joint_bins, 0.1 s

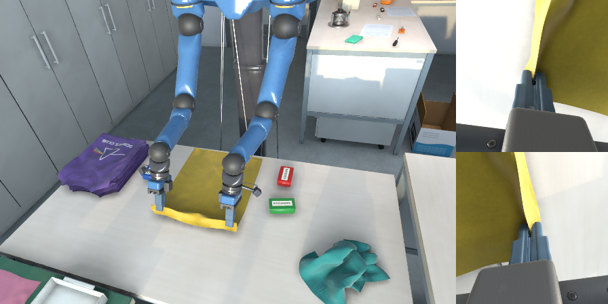R joints -8 38 57 -3 -72 -81, 733 -135 845, 39 0 -92, 92 0 39, 2. L joints -7 37 58 -3 -72 -83, 732 149 843, 39 0 -92, -92 0 -39, 2. Torso joints 661. Base. Camera 1349 424 1713, -72 -30 -63, -32 94 -8

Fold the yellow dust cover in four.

128 131 122 127 135 128 0 128 130 123 127 136 128 0 128 128 128 128
